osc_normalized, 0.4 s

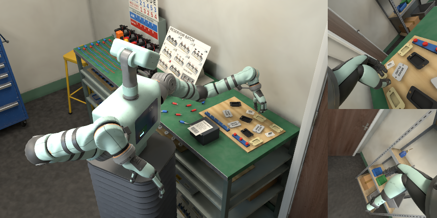R 356 -432 504, 0 0 -100, 100 0 0, 81, tips 13 -10 103, 18 89 104, 3 90 105. L 431 567 110, 0 0 -100, -90 44 0, 16, tips 13 -25 105, 20 -53 105, 5 -54 105. Base. Camera 746 -977 1284, -40 69 -60, 88 48 -4

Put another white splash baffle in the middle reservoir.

[0.002, 0.000, -0.001, 0.000, 0.000, 0.000, -1.00, 0.000, 0.000, 0.000, 0.000, 0.000, 0.000, 0.000, 0.000, 0.000, 0.447, -0.229, -0.194, 0.005, 0.009, -0.330, 0.62, 0.000, 0.000, 0.000, 0.000, 0.000, 0.000, 0.000, 0.000, 0.000, 0.000, 0.000, 0.000]
